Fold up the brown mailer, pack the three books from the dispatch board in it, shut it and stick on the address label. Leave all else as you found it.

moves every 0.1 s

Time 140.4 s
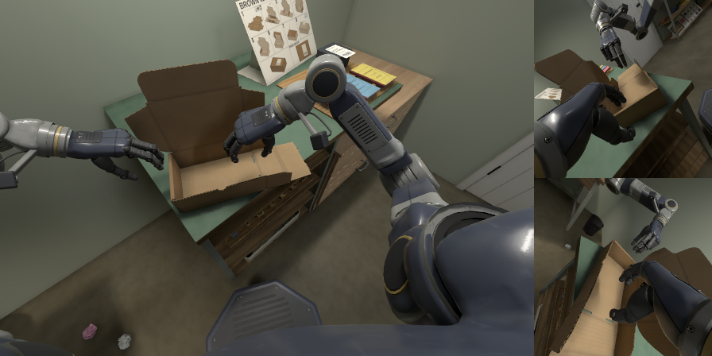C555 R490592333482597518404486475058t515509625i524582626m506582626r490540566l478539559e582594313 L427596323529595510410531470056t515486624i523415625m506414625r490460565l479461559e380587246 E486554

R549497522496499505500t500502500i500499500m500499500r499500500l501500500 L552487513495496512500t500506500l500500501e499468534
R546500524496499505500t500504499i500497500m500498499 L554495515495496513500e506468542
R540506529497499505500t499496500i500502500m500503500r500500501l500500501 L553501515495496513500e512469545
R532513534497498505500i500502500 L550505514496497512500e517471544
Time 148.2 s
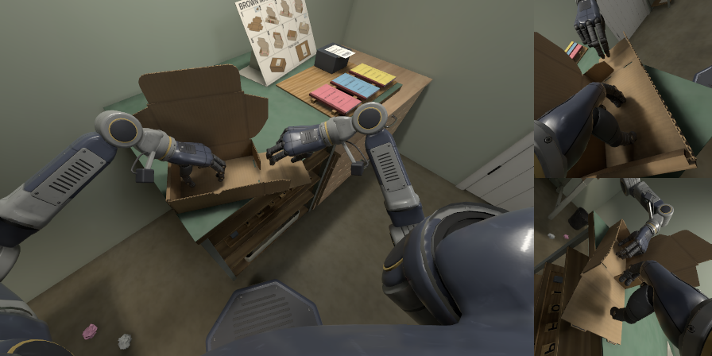C555 R512609344465589529407472476054t515512624i524581626m507582626r490540566l478539560e587615286 L457616330500600500406500466061t515493624i524415625m506418624r490460563l479461557e384581266 E486554

R540501474486496501500e510502482 Lt500494501
R532501467488496500500e506505479 Lt500495500i500502500m500498500r500499498
R521501459491497499500e508505473 Lt500496500i500501500
R509502455494498499500e513501467 Li500500501m500497501r500499500l500500501
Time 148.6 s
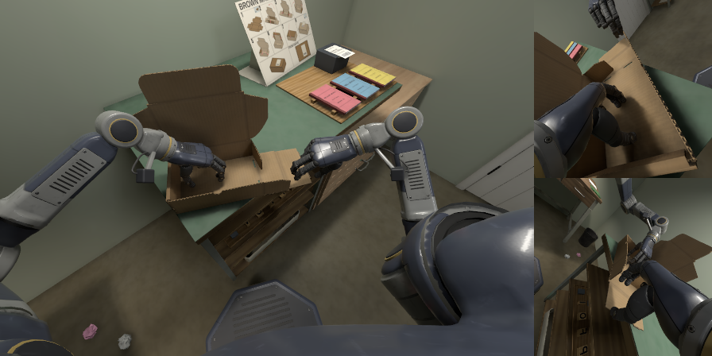C555 R528610331462592511409465477054t515512624i524581626m507581626r490540566l478539560e591617276 L457616331500600500406500466061t515493624i524415625m506419624r490459560l479460555e384581266 E486554

R488502464496498499500e510499478 Lt500496500r500500502
R471502480497499499500e501500498 Lt500497501m500497501l500501502
R471502505497499498500e501494520 Lr500500502l500501502
R479501526498499496500e504484536 Lr500500502
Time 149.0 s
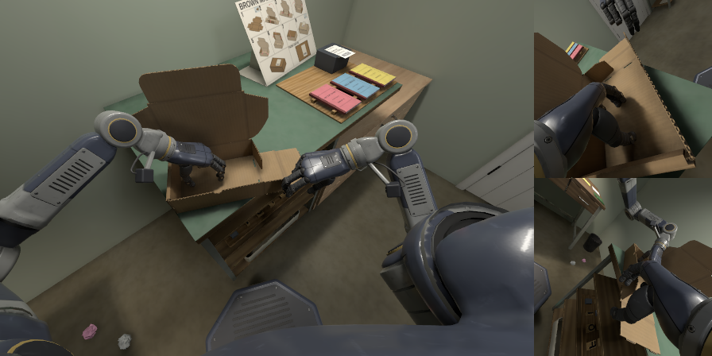C555 R522610318464593505409466477054t515512624i524581626m507581626r490540566l478539560e593616275 L457616331500600501406501466061t515493624i523415625m506417625r491459562l479461556e384581266 E486554

R481502534498499495500e502479543 Ll500500501
R477503531497499494500 Lt500498500l500500501
R471504525497499492500m499500499 Lr499500501
R466505518497499491500
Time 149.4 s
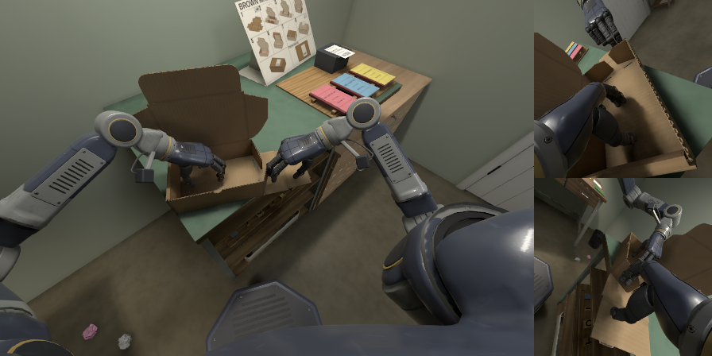C555 R513612331472596500407473476053t515512624i524581626m507581626r490540566l478539560e592607294 L457616331500600501406500466062t515493624i523416625m506417625r491459564l479461558e384581266 E486554

R464505508496499492500
R464504499496499493500m499502500 Lr500500501
R467502487496499494500e485489522 Ll500500501
R472499480496499495500m500501501
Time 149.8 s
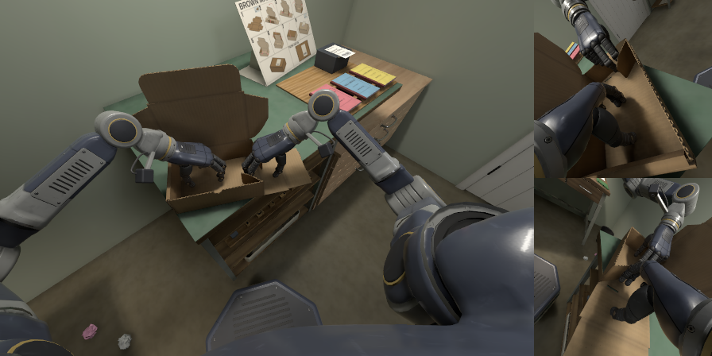C555 R497614332485599492404484475054t515512624i524580626m506582625r490540566l478539560e585601307 L458616330500600500406501466062t515493624i523416625m506417625r490459565l478461558e384581266 E486554

R484499485497500497500
R494499494i500501500m501499500
Ri500502500 Ll501500500
R502498501500500501500
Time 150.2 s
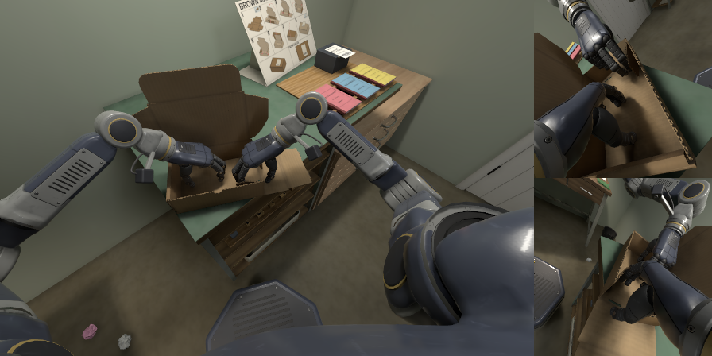C555 R493613328488599490404486476054t515512624i524581626m506581625r490540566l478539560e583600309 L458616330500600501406501466062t515493624i523415625m506417625r490459565l478461559e384581266 E486554

R514486508502500504500
R525473513503501507500
R528466512502501509500
R528467510501500510500
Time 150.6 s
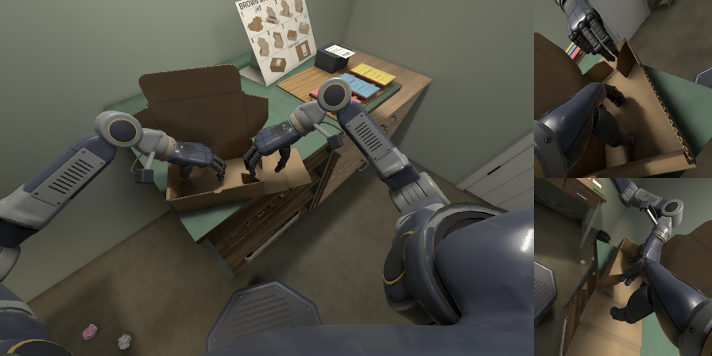C555 R501603332478597493406477476054t515512624i524582626m507581625r490540566l478539560e587599306 L458616330500600501406501466062t515493624i523415625m506417625r490459565l479461559e384581266 E486554

R535482514499500510500i500499500e515502485
R544500519498500510500e514508479
R548512521497500511500e510513478
R546518521497500511500e505513481
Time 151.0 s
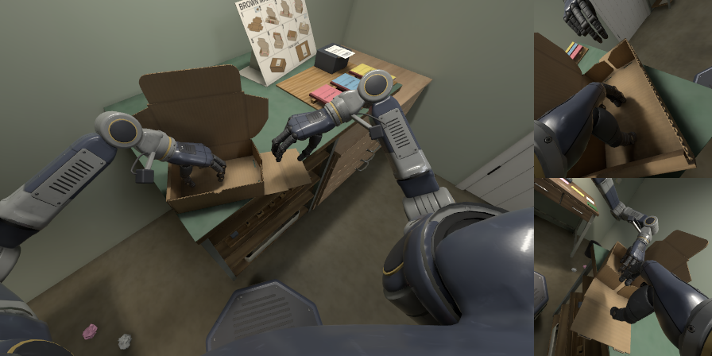C555 R516600338465593492410464477054t515512624i524581626m507581625r490540566l478539560e593603298 L458616331500600501406501466062t515493624i523415625m506417625r490459565l479461559e384581266 E486554

R541527520497500510500e501512485
R534532517497500509500e499510489
R520522510498500505500
hold
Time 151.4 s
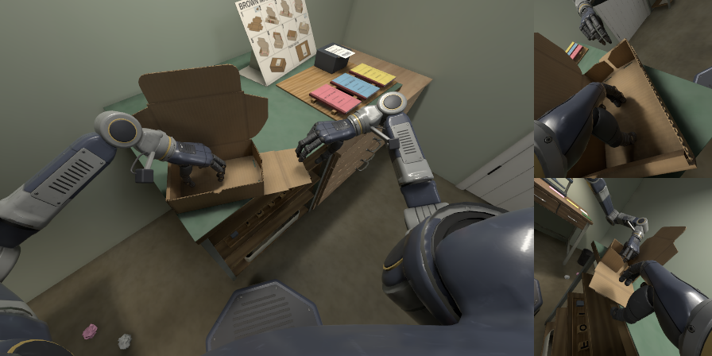C555 R532611346451586488416449479054t515512624i524581626m507581625r490540566l478539560e593607293 L458616331500600501406501466062t515493624i523416625m506417625r490459565l479461559e384581266 E486554

hold
hold
hold
hold
R499500501
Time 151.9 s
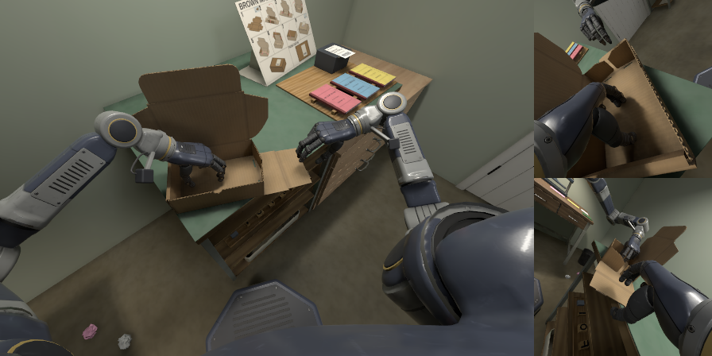C555 R533611346451586488416449479054t515512624i524581626m507581625r490540566l478539560e593607293 L458616330500600501406501466062t515493624i523416625m506417625r490459565l479461559e384581266 E486554

hold
hold
hold
R516515497499500504500t500498500i500502500m500502500
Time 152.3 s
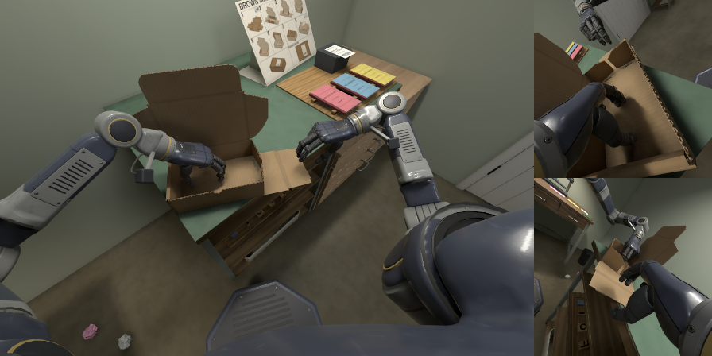C555 R533612346451586487417449479054t515512624i524581626m507581625r490540566l478539560e593607293 L458616330501600501406501466062t515493624i523415625m506417625r490459565l479461559e384581266 E486554

R530531493498500508500
R526539492497500511500
R511538493497500512500
R492528494497500511500e490512492
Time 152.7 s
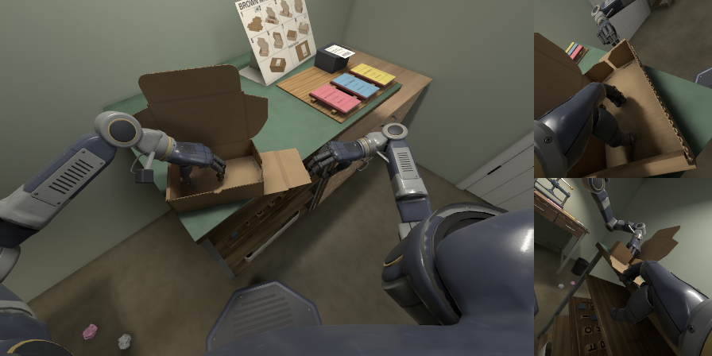C555 R541627343436575484427434482057t515511624i524583626m507583625r490540566l478539560e590614286 L457616331500600501406501466062t515493624i523416625m506417625r490459565l479461559e384581266 E486554

R479513494498499508500
R479495495499499505500
R477485494499499502500
R472478494499499503500m500509502
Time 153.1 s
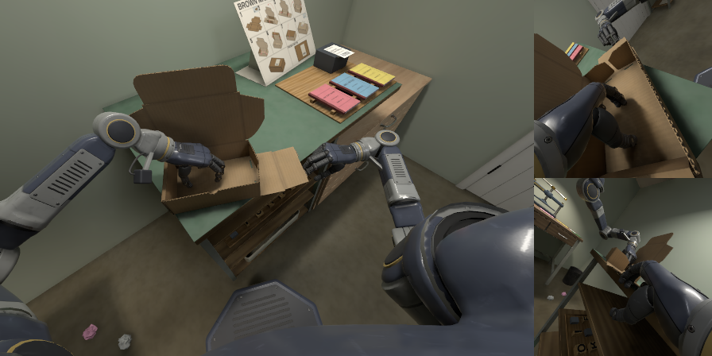C555 R535625342429569483433427483050t515511624i523577625m507574624r490540566l478539560e586617284 L457616330501600501406501466064t514498624i523422625m506417625r490459565l479461559e383581265 E486554

R468479493498499504500i500507500m500512502
R467483492498499502500i500508500m499513503
R468486493499499499500m499512503
R472485496i501500500
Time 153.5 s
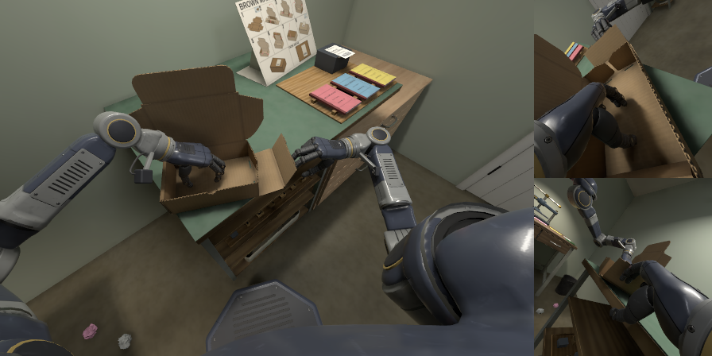C555 R523615339425564481438423484061t515511624i523585625m506588626r490540566l478539560e584619283 L457616331501600501406501466062t513498624i523424625m506416625r490459565l479461559e384581266 E486554

R479479501501500496500i500498500m500501500e504494508
R479477503501500495500m499500500
R476477504501500496500m500499500
R471479504501500497500
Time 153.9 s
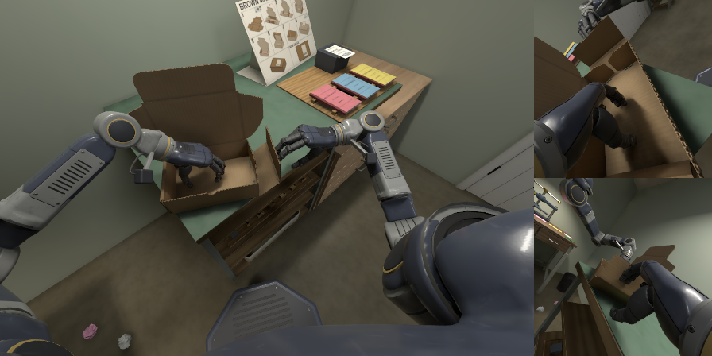C555 R515606340429568482434426483059t515510624i524583625m506585626r490540566l478539560e584616288 L457616331501600501406501466062t514498624i523424625m506416625r490459565l479461559e384581266 E486554

R469483504501500497500m500500499
R468487504
R468490503500501499500m499500500e494495514
R468495502e493496512
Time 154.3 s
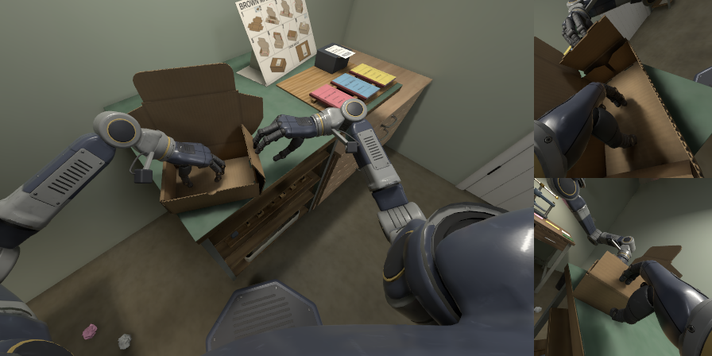C555 R501600341431570482432429482058t515510624i523583625m506584625r490540566l478539560e582613296 L457616331501600501406501466062t514498624i523424625m506416625r490459565l479461559e384581266 E486554

R469499501m500499500e491498510
R474504500501500499500
R480507500501500497500
R487510500502500492500m501502501
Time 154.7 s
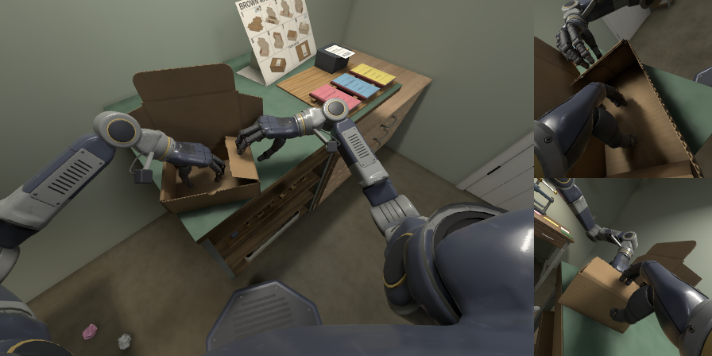C555 R490601342433572483430430482057t515510624i523583625m506582625r490540566l478539560e579612300 L457616331501600501406501466062t514498624i523424625m506417625r490459565l479461559e384581266 E486554

R492512500503501487500
R497518499503501487500
R499522500502500491500
R500516500501500495500
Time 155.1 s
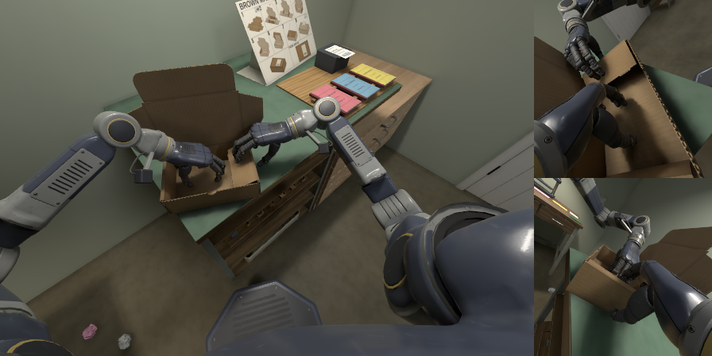C555 R488608342446583486420444480059t515510624i523584625m507584626r490540566l478539560e579610302 L457616331501600501406501466062t514498624i523424625m506417625r490459565l479461559e385581266 E486554

R500506500501500498500
Rm499499500
Ri500498500m499498500
Rt500505500i500499500m500499500
R495502497500501496500i501500500
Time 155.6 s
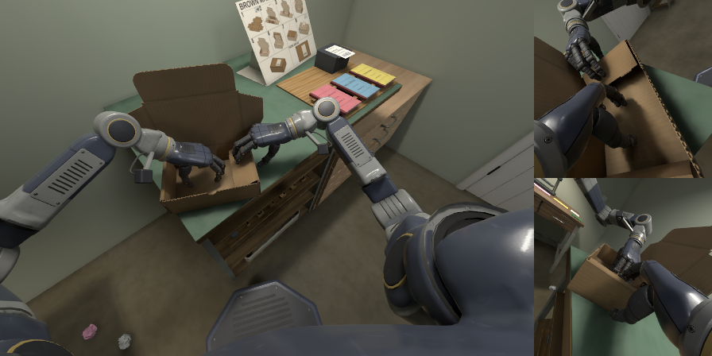C555 R488609342446583487419445479059t515510624i524584625m506584626r490541566l478539560e579610302 L457616331501600501406501466062t514498624i523424625m506416625r490459565l479461559e384581266 E486554

R490501494501501492500t500505500i501500500e503491508
R491501495503501491500t500504500i499500500
R495502498504501491500t500504500i499500500
R497503500503500491500t499500500i500499500
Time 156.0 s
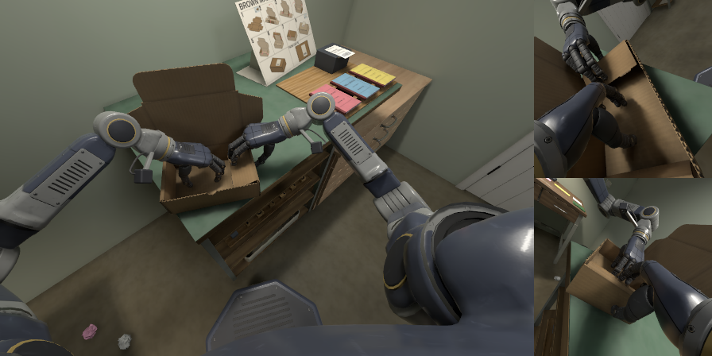C555 R486608341456590492413456479053t515516624i523585625m507584626r490540564l478539560e580606306 L457616331501600501406501466062t514498624i523424625m506417625r490459565l479461559e384581266 E486554

R498502501503500491500t500506499i500495500m500496499r500500501l501500499
R498502502503500492500r500501500l501501498
R498502502503501492500t500506499m499496499r500500499
R499502502504501491500t500506500i500496500m499497500r500500499l500500498
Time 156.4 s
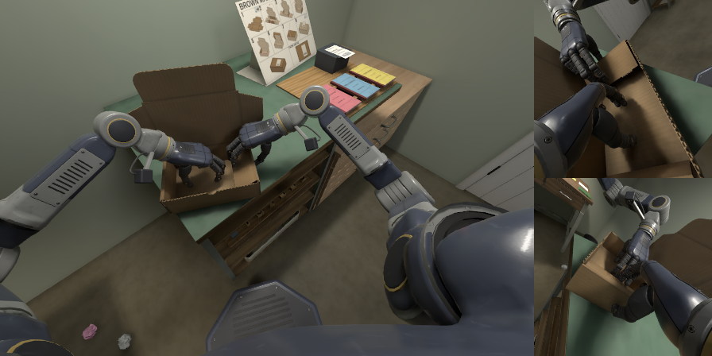C555 R486609341468595497408468478048t516518624i524581625m507581625r490541563l479540558e581601310 L457616331501600501406501466062t514498624i523424625m506417625r490459565l479461559e384581266 E486554

R499501502504500491500m500497500
R499501502504500490500t499506500i500496500l500500499
R499501503506501489500t499506499m500497500
R499501503507501488500t498506499i499496500m500497500e499478514
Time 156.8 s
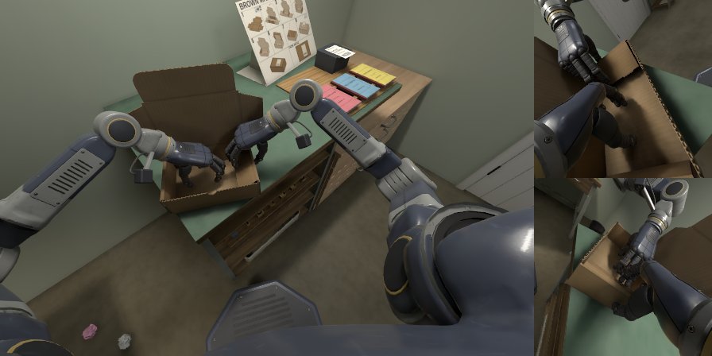C555 R486609342482598505404484477042t516521624i524579625m506578625r490540563l479539557e580595315 L457616331501600501406501466062t514498624i523424625m506417625r490459565l479461559e384581266 E486554

R500501503507500488500i499496500m500497500
R500501502507500487500t499505499i499496499m500497500
R500502501506500487500t500506499i500495499m500497500
R500503501506500488500t500507499m500496500r500501499l500500499
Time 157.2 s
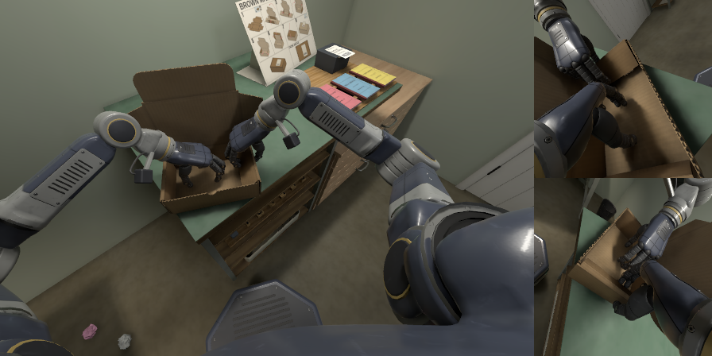C555 R487610343499599514403503477036t515524624i523576625m506575625r490540563l479540557e577586321 L457616331501600501406501466062t514498624i523424625m506417625r490459565l479461559e385581266 E486554

R500503501505500489500t500508499i500496500
R500503500505500489500t499508498i500495500m500496499
R500503500504500491500t499509498i500494500m500495499r500500499
R501503500502500495500t499510498i499494499m500495499l500501499
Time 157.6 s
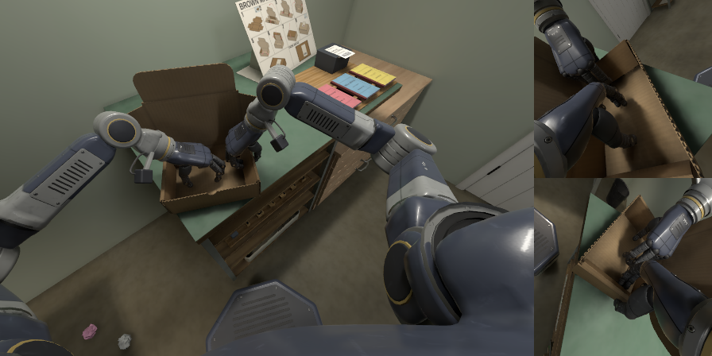C555 R488611344517596522405522478027t515529623i524571625m506570624r490541562l478540556e573580325 L457616331501600501406501466062t514498624i523424625m506417625r490459565l479461559e385581266 E486554

R501503501501499498500t500510498i499494499m500496499r500500499
R501504501501499500500t500511497i499494499m500496499
R501504500t501512497i500494499m500495499r499500499l501500499
R500503500501500500500t501513496i500494499m500495499
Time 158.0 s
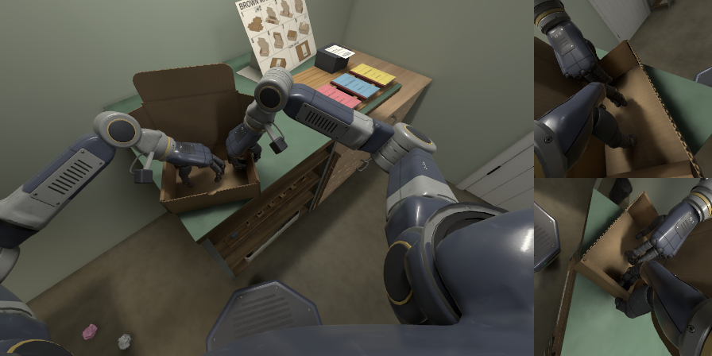C555 R488612344518595524406524477018t515533622i523567624m506566623r490541561l478540555e573580324 L457616331501600501406501466062t514498624i523424625m506417625r490459565l479461559e384581266 E486554

Rt501513496i500494499r500501498
Rt501514496i499494499m499496499l500500499
Rt502516495i499494499m499495499
Rt502517494i499493498m500495498
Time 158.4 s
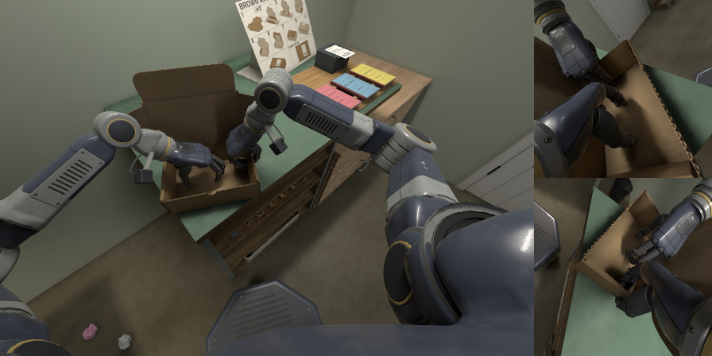C555 R488612344519595524406524478014t515535623i523564624m506563623r490542559l478540554e573580324 L457616331501600501406501466062t514498624i523424625m506417625r490459565l479461559e384581266 E486554

Rt502519493i499493498m500494498l500501499
Rt502520493i499492498m500493498r500500499
Rt502521493
Rt502522492i499492498m500492497
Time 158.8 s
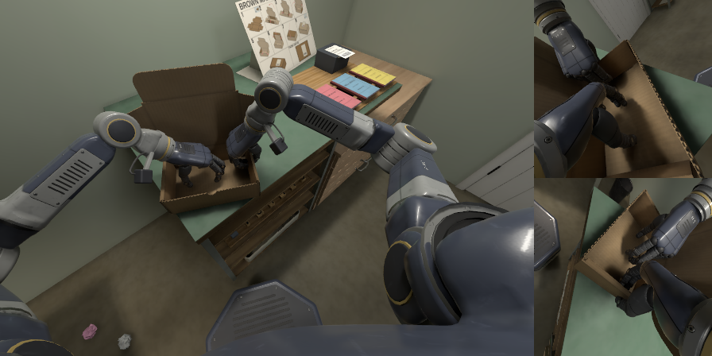C555 R488612344519595524406524478012t515535623i523562624m506562623r490542558l478541553e573580324 L457616331501600501406501466062t514498624i523424625m506417625r490459565l479461559e384581266 E486554

Rt503524490i499491497m499491496r499501499l500500499
Rt503525490i499490497m499490496
Rt503526489r500501499
Rt503527489i499490497m500490496r500500499
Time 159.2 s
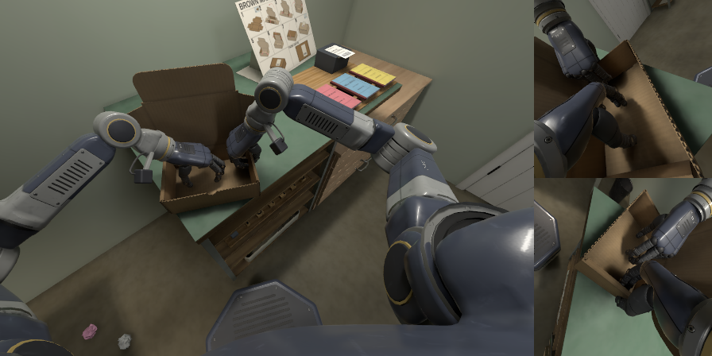C555 R488612344519595524406524478010t515536623i523561624m506560623r490543557l478541552e573579324 L457616331501600501406501466062t514498624i523424625m506417625r490459565l479461559e384581266 E486554

Rt503528488l501500499
Rm500490495r500500499
hold
Rt503527488
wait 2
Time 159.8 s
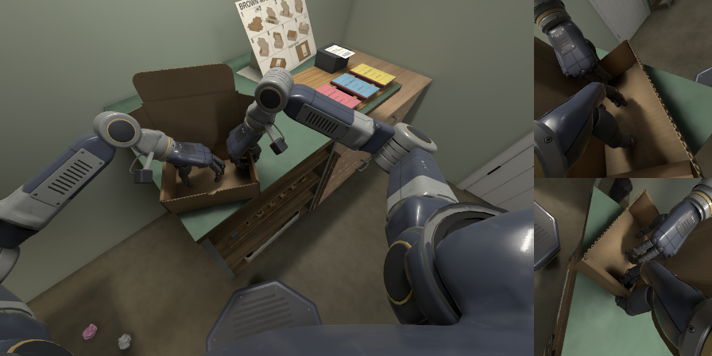C555 R488612344519595525406524478009t515536623i524561624m506560623r490543556l478541551e573579324 L457616331501600501406501466062t514498624i523424625m506417625r490459565l479461559e384581266 E486554

L495502497499501501500t501495501i501490501m500497501
L493493493500502501500t501501501i501485501m500490501
L506492487507502502500t501514500i501482501m500484501r500500501
L522495480514502503500t501518499i500480499m500481500l500500501e495500490
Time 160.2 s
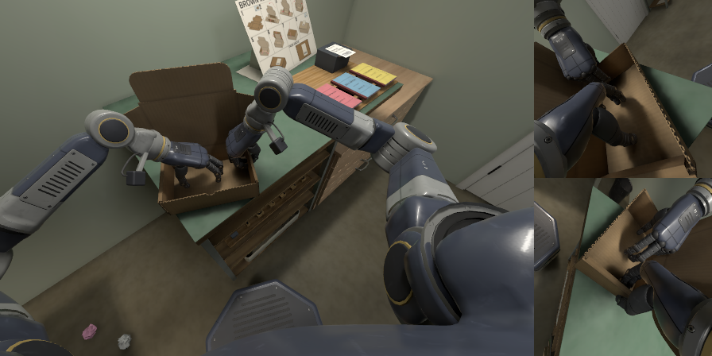C555 R488612343519595524406524478008t515538623i524561624m506561623r490543556l478541551e574579323 L457614327499600504405500468077t515500625i524408626m506406626r490459565l479461559e383581262 E486554

L531499478516502503500e497502492
Rt503524489i498490496m499488494l500501500 L530501481514502502500e500503497
L525502490508501501500
L520504499
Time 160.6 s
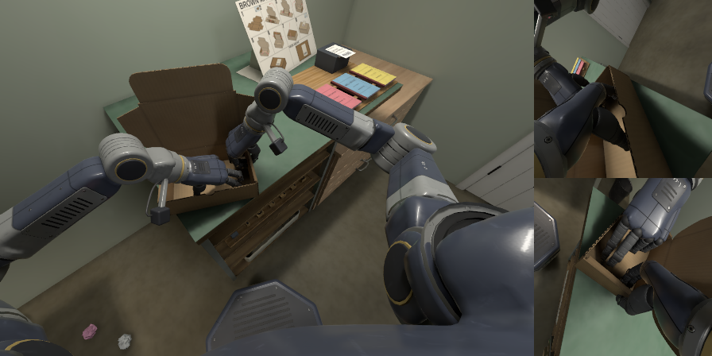C555 R488612344518595524406524478007t515539623i523561624m506561623r490543556l478542551e573579324 L469614321496597523405503470096t515512623i524395624m506394626r490459566l479461560e383581262 E486554

L517505503
L514506503
L509507501
L504509500m500498499
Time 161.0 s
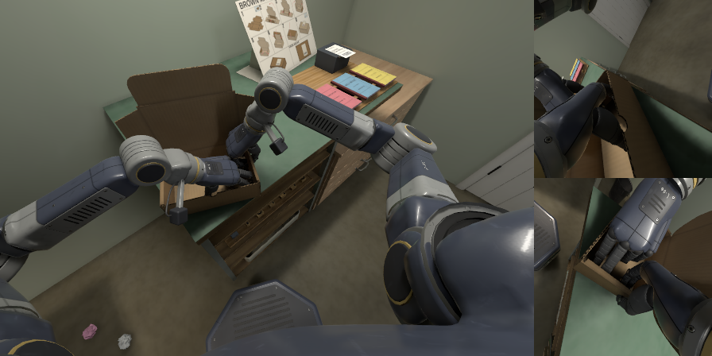C555 R488612344519595524406524478007t514539622i523561624m506561623r490543556l478542551e574579324 L475616322496597523405503470096t515513623i523395624m506397626r490459566l479461560e386583266 E486554

Lm500496499
L500507499500501500500m501494499
L500507500t501497501
Li501499500m502492498
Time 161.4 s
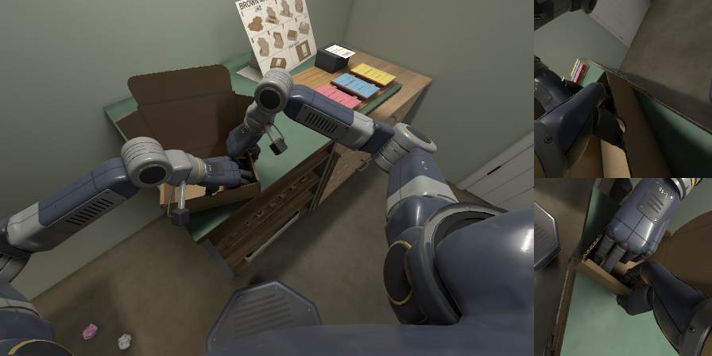C555 R488612344519595524406524478006t514539622i523560624m506560623r490543556l478542551e573580324 L475617323496597524405504470096t514515622i523394624m505398626r490459566l479461560e386583267 E486554

Rt503517493i499493498m499491495
R499498499t501506498i500498499m500497498 Lt502496502m502491498
R499496499t500499500i500501500m500501500 Lt502495502m502490498
Rt500498500i500502500m500502500
R500496499500500502500t500498499i500504500m500504500 Lm502489498
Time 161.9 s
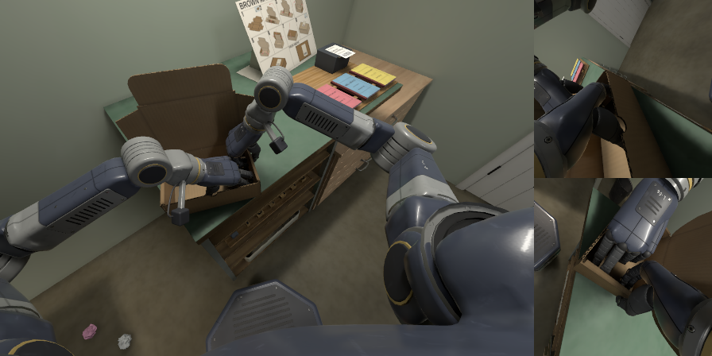C555 R488611344519595524406524477010t514536623i523561624m506561623r490543556l478542551e573579324 L475617323496597524405503470096t515513623i524394624m506397626r490459566l479461560e386583267 E486554

R502488499498500508500t500497499i500505500m500505500 Lt502495502m502489497
R503478500497500514500t501490501i500506501m500506502r500499502l501498502e514507492 Lm502488497
R504475500498500517500t501488502r500498506l500499503e517510489
R505477499499500518500t501492502i501503501m500503502r500499504l501498505e517515486 Lm502488497
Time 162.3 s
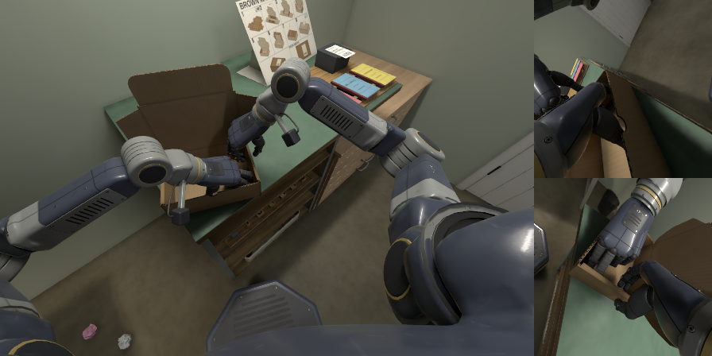C555 R488603344501598522403506477026t514527624i523568625m506568624r490542559l478541553e579582321 L475617323495597524405503470096t515513623i524394624m506396626r490459566l479461560e386583267 E486554

R506479499499500517500l500499503
R508481500498500516500m500502500r500500502l501498503 Lm502487496
R514486501494499515500i500501500l501499503 Li500501500
R521492503491498514500r500500502 Lm502486496
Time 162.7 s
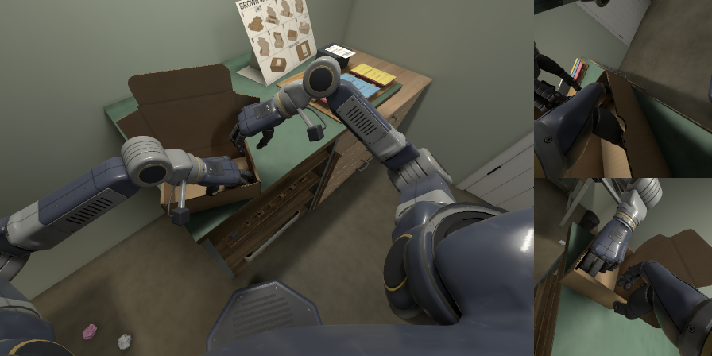C555 R490596343480596519404484477030t515524625i524569625m506570625r490541562l479539557e585590314 L475617323495597524405503470096t515513623i524393624m506396626r490459566l479461560e386583267 E486554

R527497504489498512500r500500502l500500502
R531503504488497509500r500500502 Lt502495502m502486496
R537513505487496505500e510511484 Lm502485496
R539520505487496502500r500499501e510507486 Li500499500
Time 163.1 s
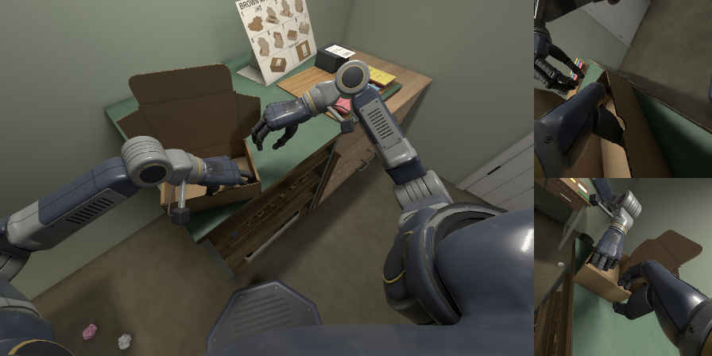C555 R504597344463593499409464478031t515524625i524570625m506570625r490541565l479539559e589598306 L475617323495597524405503470096t514512623i524395624m507395625r490459566l479461560e386583267 E486554

R526514502492497500500r500499501 Lt503496502
R509505500
R500501500499500499500r500500501
R499500500 Lt504497501
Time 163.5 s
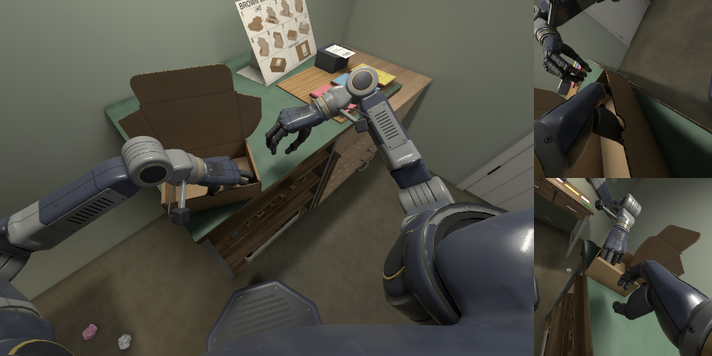C555 R510600345463592491410462478031t515524625i524570625m506570625r490540566l479539559e590599304 L475617323495597524405503470096t514511623i524393624m507392625r490459566l479461560e386583267 E486554

R500500500500500500500i500501500
Rt515506500i501511501m501505502r500500501 Lt504498501i500502501
Rt540525492i502533497m501523504r499500517l500499504 Lt504498501m501489497
Rt550544477i503556485m500556496r496527548l497508529 Lt505499501
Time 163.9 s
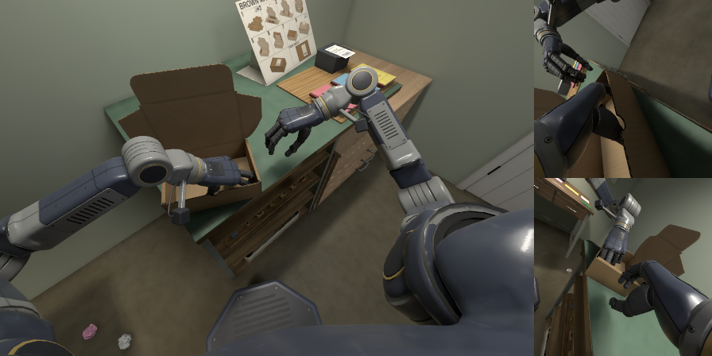C555 R510600345463592491410462478033t524527625i524577626m506574626r490540567l479539559e590599304 L475617323495597524405503470096t514511623i524393624m507392625r490459566l479461560e386583267 E486554

Rt535558461i502554477m498568482r492578546l487542544 Li500503501
Rt501559455i501537477m498553476r493597514l478576524 Lt505499500
Rt487539470m498522485r496575483l483573496 L501507499500501499500m501490497
Rt488517487i500508492m499509491 Li500503501m500490497
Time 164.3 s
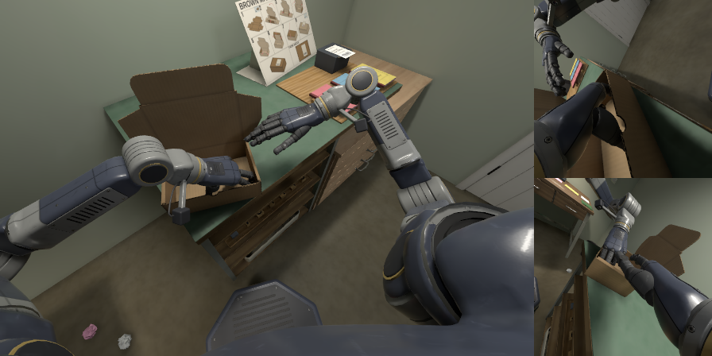C555 R510600345463592491410462478029t562599576i527640601m505648608r482634607l459608597e590599304 L475617323495597524405502470096t514512623i524393624m507392625r490459566l479461560e386582268 E486554

Rt494505497m500506494r500510491l501513490 Lt507498500
Rt497501500m500505495r500504496l501505496 Lt507498501
Lt508498501i500504501m500491497
hold
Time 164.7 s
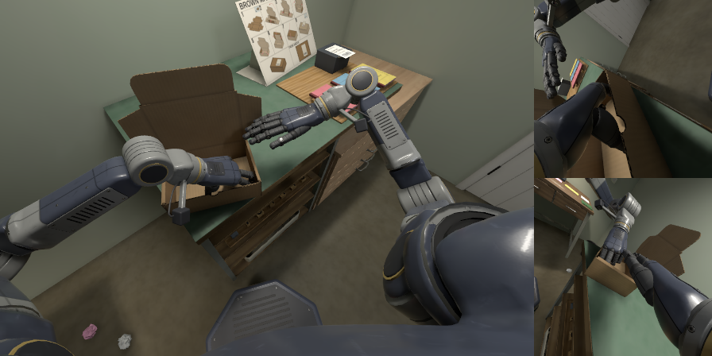C555 R510600345463592491410462478029t555604574i527643597m504653602r482645597l460623585e590599304 L475617323495597524404502470096t514512622i524393624m507393625r490459566l479461560e386582268 E486554

Lt509498501
R499502500500499498500 Lm500491497
R498514504502496493500 Li500504502
R497526507503494489500 Lt508497501
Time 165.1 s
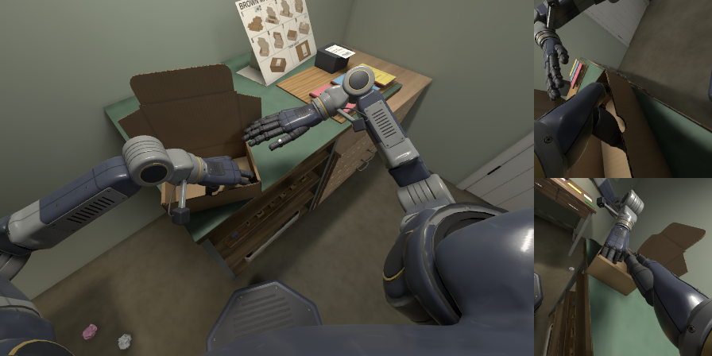C555 R510603346467594491409466476029t555604574i527643597m504653602r482645597l460623585e590598305 L475617323495597524404502471096t515513623i524394624m506393625r490459566l479461560e386583268 E486554

R497530505502496492500 Lt507497501
R498529502501498497500e497507497 Li500504501
R499525500e499509494 Lt506497501
R499520499i500499500e499508494 L500506499t505497501m500492498
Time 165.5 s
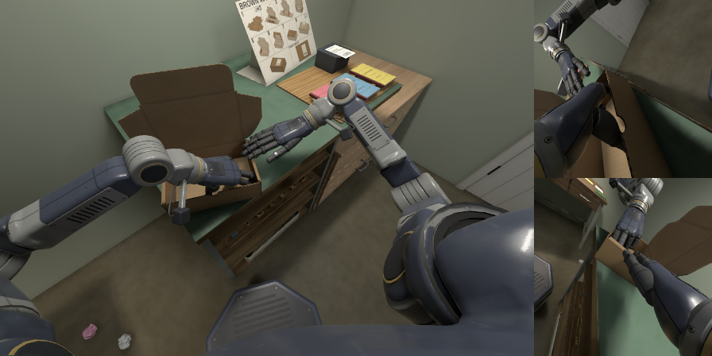C555 R509614347473596492408472471032t555604574i527647592m504655600r482648594l460623585e588600305 L475617323495597524404502471096t514513623i523394624m506393625r490459566l479461560e386582268 E486554

R499516499i500497503 L500503499500497498500
R500512499i500496505 L500500499500495498500
Ri500495507m500496505 L497498498500496499500t505497501i501505501m500493498
Ri500494508 L494497497500497499500
